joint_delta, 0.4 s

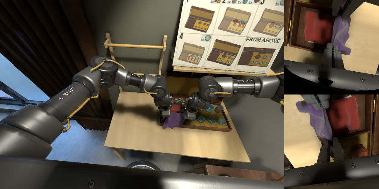R joints 84 36 -110 116 -65 -25 77, 470 -227 150, 20 5 -98, 98 -2 20, 9. L joints 82 -8 -109 85 -51 -17 85, 472 -142 151, 17 -36 -92, -98 2 -19, 3. Torso joints 888. Base. Head 5 52. Camera 125 6 758, 62 5 -78, 8 -100 0

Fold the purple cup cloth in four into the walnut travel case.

R517521508555473531540499 L518476523524439521563501 B500500500 E500500
